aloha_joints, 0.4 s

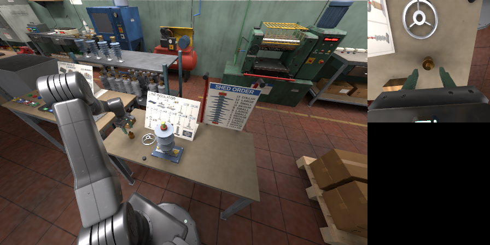R joints 37 58 67 0 55 -49, 506 -417 94, 0 0 -100, -21 98 0, 54. Torso joints 459. Base. Head -62 45. Camera -130 -74 764, 33 -63 -71, -89 -46 0
[0.643, 1.021, 1.166, -0.002, 0.957, -0.858, 0.49, 0.459, 0.000, 0.000, 0.000, -1.089, 0.784]

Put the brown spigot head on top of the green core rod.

[0.644, 1.087, 1.163, -0.002, 0.895, -0.858, 0.49, 0.459, 0.000, 0.000, 0.000, -1.088, 0.784]
